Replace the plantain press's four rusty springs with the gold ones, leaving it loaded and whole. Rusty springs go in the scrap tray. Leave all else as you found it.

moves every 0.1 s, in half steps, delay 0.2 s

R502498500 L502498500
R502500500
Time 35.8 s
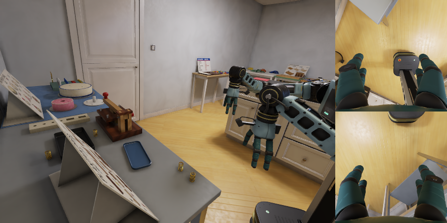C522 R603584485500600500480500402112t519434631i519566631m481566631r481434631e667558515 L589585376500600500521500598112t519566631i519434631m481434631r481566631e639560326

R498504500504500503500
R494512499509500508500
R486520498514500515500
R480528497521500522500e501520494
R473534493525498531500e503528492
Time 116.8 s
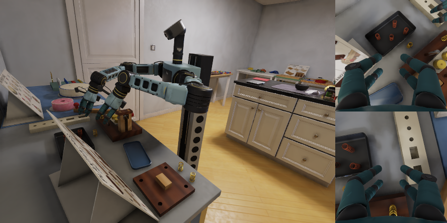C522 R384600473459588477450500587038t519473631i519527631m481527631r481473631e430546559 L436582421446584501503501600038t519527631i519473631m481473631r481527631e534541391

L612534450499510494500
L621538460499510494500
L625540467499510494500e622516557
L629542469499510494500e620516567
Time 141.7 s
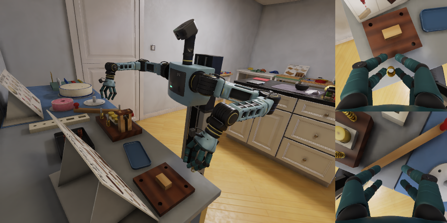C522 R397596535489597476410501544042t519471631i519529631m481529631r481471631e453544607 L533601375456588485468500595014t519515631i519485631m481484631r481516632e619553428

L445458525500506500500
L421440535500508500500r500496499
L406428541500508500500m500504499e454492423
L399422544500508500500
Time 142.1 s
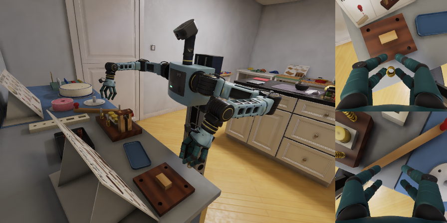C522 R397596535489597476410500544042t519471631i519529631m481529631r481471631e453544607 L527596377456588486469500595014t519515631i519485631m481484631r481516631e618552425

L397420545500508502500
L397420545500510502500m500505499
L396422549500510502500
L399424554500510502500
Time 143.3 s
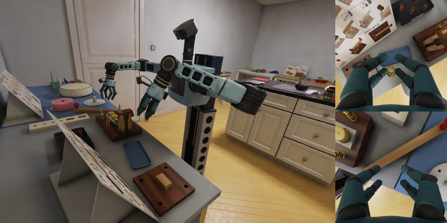C522 R397596535489597476410500544042t519471631i519529631m481529631r481471631e453544607 L480565412454589493484500599014t519515631i519485631m481485631r481516631e574538389

L442482624500510502500r500494498
L442486624500508500500
L440494624502508502500
L441504622502510502500e373464531
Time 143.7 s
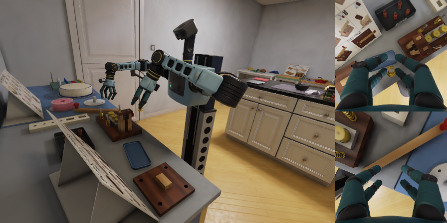C522 R397596535489597476410500544042t519471631i519529631m481529631r481471631e453543607 L472563429454589494488500599014t519515631i519485631m481484631r481516632e559533388

L441518620502510502500
L441528618502510502500
L440540613502510502500m500506498
L438546611502510502500r500494497
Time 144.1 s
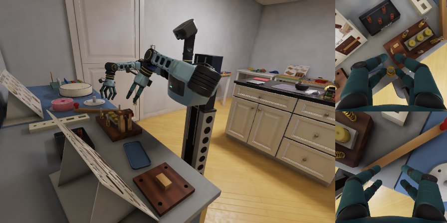C522 R397596535489597476410501544042t519471631i519529631m481529631r481471631e453543607 L461564449454589496493500600014t519515631i519485631m481484631r481516631e537526392

L438552611502510502500
L441554610502508502500
L446558600502508502500e414512573
L455562584502508502500
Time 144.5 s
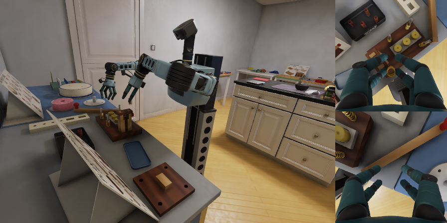C522 R397596535489597476410501544042t519471631i519529631m481529631r481471631e453543607 L449573470454589499499500600014t519515631i519485631m481484631r481516631e514526405

L470560554
R504498499 L485554528
L496536510
hold
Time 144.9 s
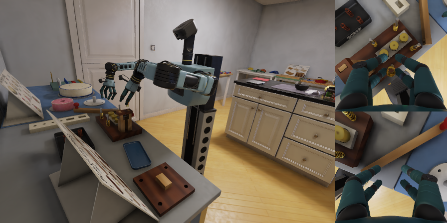C522 R397596535489596476410501544042t519471631i519529631m481529631r481471631e453543607 L443582482454589501502500600014t519515631i519485631m481484631r481516631e504529413

L502506498m500507497r500493498
hold
Lr500493498
Lr500493499
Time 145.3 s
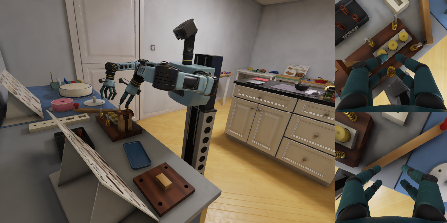C522 R397596535489596476410501544042t519471631i519529631m481529631r481471631e453543607 L443585482453588501502499600014t519515631i519485631m481484631r481516631e504530414

hold
hold
hold
Lm500506498
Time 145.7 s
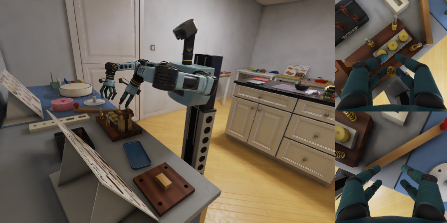C522 R397596535489596476410501544042t519471631i519529631m481529631r481471631e453543607 L443585482453588502502499600014t519515631i519485631m481485631r481516632e504530413

Lr500492497
L505498497
hold
hold
hold
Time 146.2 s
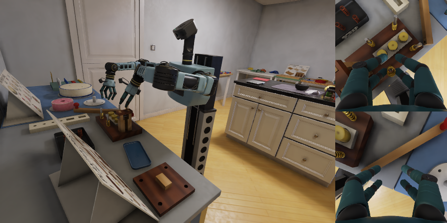C522 R397596535489596476410501544042t519471631i519529631m481529631r481471631e453543607 L443585482453588502502499600014t519515631i519485631m481485631r481516632e504530413

hold
L504506501m500507499
L504512501r500493497
L504524501
L504534499r500493497
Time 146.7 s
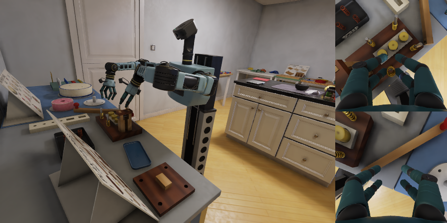C522 R397596535489596476410501544042t519471631i519529631m481529631r481471631e453543607 L443585482453588502502499600014t519515631i519485631m481484631r481515631e504530413

L504554499
L504570499m500508497
L504578501
L502578498
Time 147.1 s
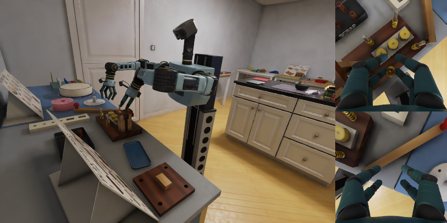C522 R397596535489596476410501544042t519471631i519529631m481529631r481471631e453543607 L443590482453588501502499600014t519515631i519485631m481484632r481515631e504533413

L504560499m500508497
L504538499
hold
hold
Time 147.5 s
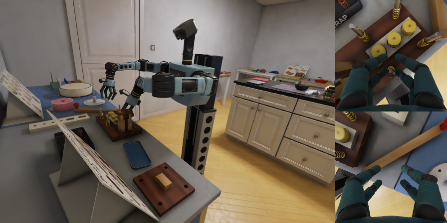C522 R397596535489596476410501544042t519471631i519529631m481529631r481471631e453543607 L443603482453588501502499600014t519515631i519485631m481484632r481515631e502539414

hold
L502500500
hold
hold
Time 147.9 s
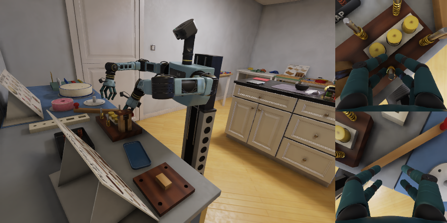C522 R397596535489596476410501544042t519471631i519529631m481529631r481471631e453543607 L444605482453588502502499600014t519515631i519485631m481485631r481516631e502540414

Lm500508496
Lt500512500i500488500m500495497r500505498
Lm500493497r500508498
Lm500491498r500509498
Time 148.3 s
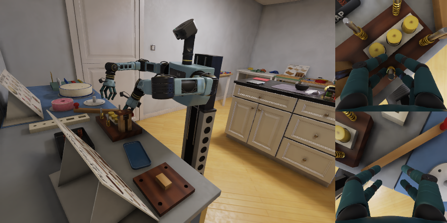C522 R397596535489596476410501544042t519471631i519529631m481529631r481471631e453543607 L443605482453588502502499600014t519515631i519485631m481485631r481516631e502540414

Li500495500m500492501r500508500
Lm500494502r500505501
Lr500503502
R500498498502502500500 L502490498
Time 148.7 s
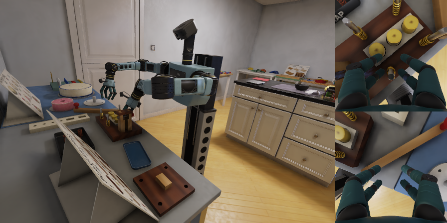C522 R397596535489596476410501544042t519471631i519529631m481529631r481471631e453543607 L443605482453588502502499600037t519527631i519474631m481477629r481524629e502540414

R497500495502508498500 L502474498m500499501
R489502492503518496500 L502444498
R482504489505530495500 L502412498
R474506485505538493500 L503390494498502498500
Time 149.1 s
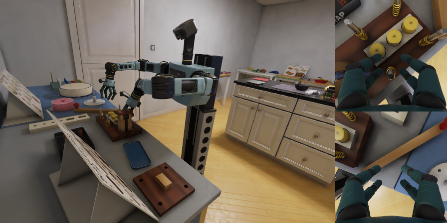C522 R397596535489597477411501545042t519471631i519529631m481529631r481471631e452543607 L443604482453588502502499600038t519527631i519473631m481473631r481527631e502539414

R470506483506542491500 L508382487497508495500
R469508482506544491500 L520396465495514493500
R469508480508546491500 L540422432496520489500
R471508481508546491500 L555446402494522487500
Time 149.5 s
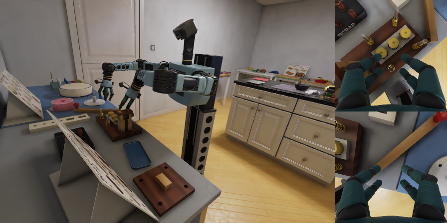C522 R393597533489598482421503561042t519471631i519529631m481529631r481471631e448544602 L444588481454589502503500600038t519527631i519473631m481473631r481527631e504532413

R471506481507546493500 L565462383494522487500e599492420
R471506481507546493500 L568468376494524487500
R469508482507546493500 L570470376492524486500
R469508482508546491500 L570470376492524486500
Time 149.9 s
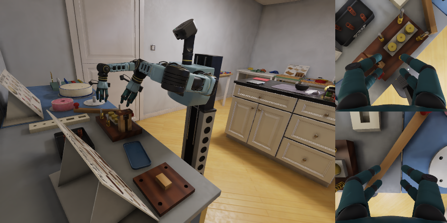C522 R388599531491599488440504580042t519471631i519529631m481529631r481471631e444544595 L451577468459591504515502599038t519527631i519473631m481473631r481527631e516528402

R469508482508546491500 L570472376493524485500
R469508482506546491500 L570474376493524485500
R468508484505544493500 L570476376493524485500
R470512485505542493500 L570484376493522485500
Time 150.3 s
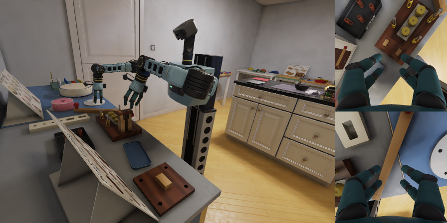C522 R381601527495600495466503594042t519471631i519529631m481529631r481471631e438544583 L463572446467594506530505595038t519527631i519473631m481473631r481527631e540531390

R472518485507538493500 L568496378493522485500
R480528488505530495500 L567512380493524485500
R487538494504520499500 L567528382492524486500
R494536497502510500500 L567542384492524486500
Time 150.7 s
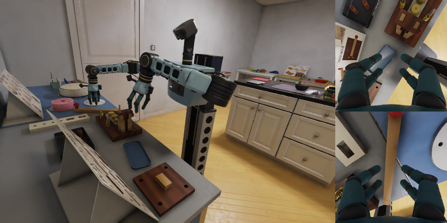C522 R377603525499600498487501599042t519471631i519529631m481529631r481471631e436545576 L473569428474596506541505591038t519527631i519473631m481473631r481527631e552533388

L566552386492522486500
L566558386493524485500
L564562385493524485500
R502500502 L564562385493524485500
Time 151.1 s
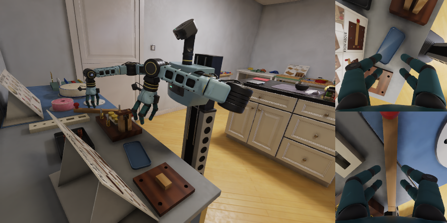C522 R375608524500600500496500600042t519471631i519529631m481529631r481471631e436547571 L485576407482598506555505583038t519527631i519473631m481473631r481527631e569539388

L564564385492522486500
L566562386492522486500
L566564388492524486500
L563564391492524486500
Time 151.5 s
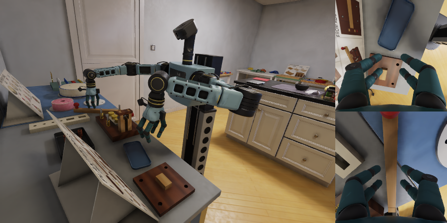C522 R375609524500600500495500600042t519471631i519529631m481529631r481471631e436547571 L494585391490599505565503576038t519527631i519473631m481473631r481527631e575541389

L560568401492522488500
L548566421491516490500
L533564449493510493500
L519550475
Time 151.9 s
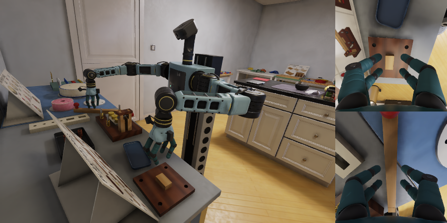C522 R375609524500600500495500600042t519471631i519529631m481529631r481471631e436547571 L504595373497600503574500567038t519527631i519473631m481473631r481527631e580543391

hold
L504512499
hold
L502500500
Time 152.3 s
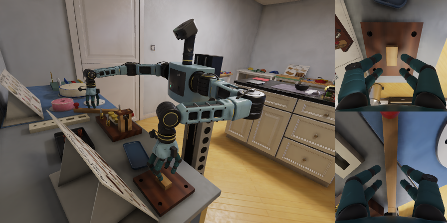C522 R375609524500600500495500600042t519471631i519529631m481529631r481471631e436547571 L508604366500600500577500564038t519527631i519473631m481473631r481527631e580544391

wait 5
L499498504
hold
hold
hold
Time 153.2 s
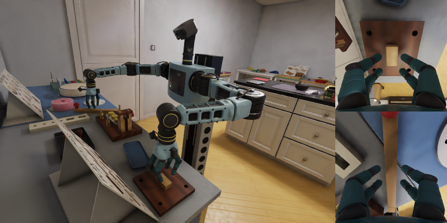C522 R375609524500600500495500600042t519471631i519529631m481529631r481471631e436547571 L508605366500600500577500564038t519527631i519473631m481473631r481527631e580544391

hold
R502508500 L501508504t500504500i500496500m500496500r500504500
R502518500 L501520504
R502538502 L501540506
R502550502500498500500 L499552506
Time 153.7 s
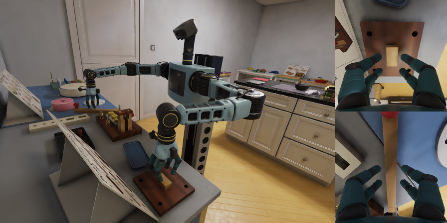C522 R375609524500600500495500600042t519471631i519529631m481529631r481471631e436547571 L508605366500600500577500564040t519528631i519472631m481472631r481528631e580544391

R502552502 L501552506
R502540502 L501542504
R502524502 L502524502
L502510502
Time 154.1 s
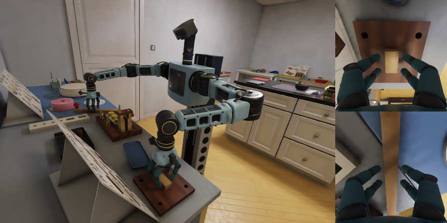C522 R375616524500600501495499600042t519471631i519529631m481529631r481471631e436550570 L507612367500600500577500564046t519531631i519470631m481469631r481531631e579545391

L502502502
L502500502500498500500
hold
hold
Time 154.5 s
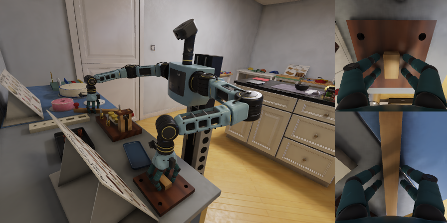C522 R375619524500600501494499600042t519471631i519529631m481529631r481471631e436552569 L508616367500600500577500564046t519531631i519469631m481469631r481531631e579545390

hold
Rt500511500i500488500m500489500r500511500 Lt500488500i500511500m500512500r500488500
Rt500505499i500491498m500492498r500509498 Li500512500
Rt500503500i500496500m500497500r500504500 Lt500492500i500508500m500508500r500492500
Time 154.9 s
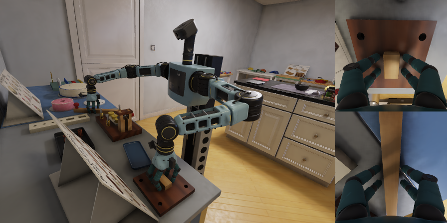C522 R375619524500600501494499600041t519471631i519529631m481529631r481471631e436552569 L508616367500600500577500564045t519531631i519470631m481469631r481531631e579545390

Rt500504500i500499500m500496500r500504500 Lt500495498i500509497m500510497r500490497
Rt500504501i500500501m500501501r500499501 Lt500486494i500521491m500522491r500478491
Rt500504500 Lt500478490i500532484m500533483r500467483
Rt500507497i500487495m500488496r500512496 Lm500532484
Rt500515494i500473489m500474490r500525490
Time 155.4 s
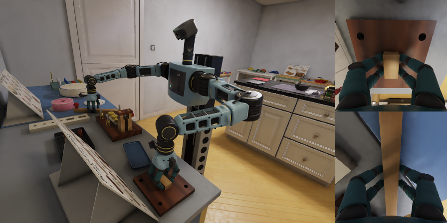C522 R375619524500600500494500600028t519479631i519523631m481522631r481478631e436552569 L508616367500600500577500564027t519522630i519479630m481479631r481522631e579545390

Rt500521490i500465482m500466483r500533483 Lt500480492
hold
R502492502 L502490502
R502480502 L502480502
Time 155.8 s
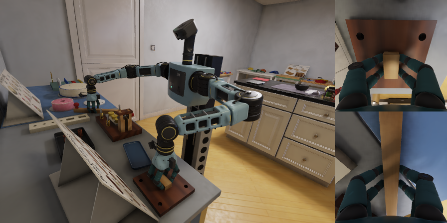C522 R375619524500600501494499600023t519481630i519520631m481520630r481480630e436552569 L508616367500600500577500564026t519521630i519479630m481479630r481521630e579545390

R502462502 L502460502
R502440502 L502438502
R504430503 L500428502
R504438503 L500436502
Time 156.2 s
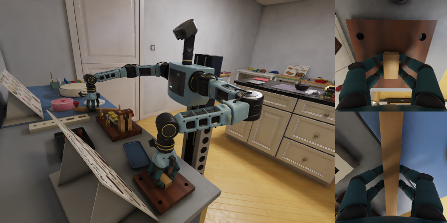C522 R375616524500600500495499600023t519481630i519520631m481520630r481480630e436551570 L508612367500600500577500564026t519521630i519479630m481479630r481521630e580545391

R504456501 L502456502
R502476500 L502474502
hold
hold
